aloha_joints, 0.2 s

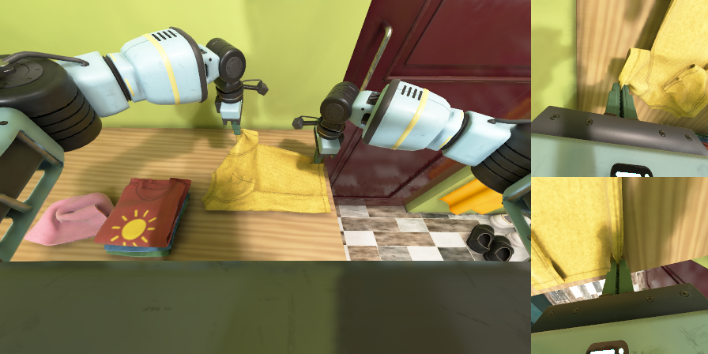R joints 106 33 -89 90 79 -84 -32, 555 -170 38, 6 -1 -100, 100 -2 6, 2. L joints 120 13 -102 64 95 -80 -41, 626 91 96, 7 1 -100, -100 2 -7, 3. Torso joints 420. Base. Head 0 56. Camera 178 0 485, 56 0 -83, 0 -100 0
[2.086, 0.235, -1.776, 1.110, 1.663, -1.397, -0.720, 0.03, 1.845, 0.580, -1.558, 1.571, 1.375, -1.463, -0.553, 0.02, 0.420, 0.000, 0.000, 0.000, 0.000, 0.976]

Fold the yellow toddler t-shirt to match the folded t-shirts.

[2.111, 0.270, -1.771, 1.199, 1.652, -1.401, -0.666, 0.00, 1.849, 0.597, -1.556, 1.611, 1.362, -1.462, -0.529, 0.00, 0.420, 0.000, 0.000, 0.000, 0.000, 0.974]
